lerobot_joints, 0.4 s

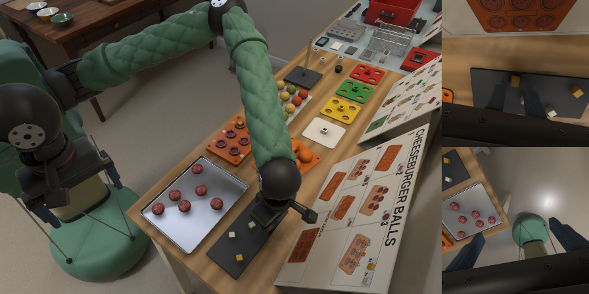R joints 116 22 -86 102 -63 98 -97, 637 78 1139, 0 0 -100, 0 -100 0, 110. L joints -54 132 45 94 113 -73 34, 827 397 896, 0 0 -100, 3 -100 0, 27. Torso joints 489. Base. Camera 1010 108 1579, -52 41 -75, 65 76 -4
{"right_j1.pos": 116.3, "right_j2.pos": 21.9, "right_j3.pos": -86.1, "right_j4.pos": 102.2, "right_j5.pos": -63.5, "right_j6.pos": 97.7, "right_j7.pos": -97.1, "right_grip.pos": 100, "left_j1.pos": -53.6, "left_j2.pos": 132.0, "left_j3.pos": 44.6, "left_j4.pos": 93.9, "left_j5.pos": 112.9, "left_j6.pos": -72.9, "left_j7.pos": 34.5, "left_grip.pos": 25, "t1.pos": 489.5, "forward.pos": 0.0, "left.pos": 0.0, "turn_left.pos": 0.0}

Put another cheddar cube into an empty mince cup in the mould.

{"right_j1.pos": 116.3, "right_j2.pos": 22.0, "right_j3.pos": -86.1, "right_j4.pos": 102.2, "right_j5.pos": -63.5, "right_j6.pos": 97.7, "right_j7.pos": -97.1, "right_grip.pos": 100, "left_j1.pos": -54.0, "left_j2.pos": 131.9, "left_j3.pos": 44.5, "left_j4.pos": 94.0, "left_j5.pos": 112.7, "left_j6.pos": -72.4, "left_j7.pos": 34.0, "left_grip.pos": 25, "t1.pos": 489.5, "forward.pos": 0.0, "left.pos": 0.0, "turn_left.pos": 0.0}
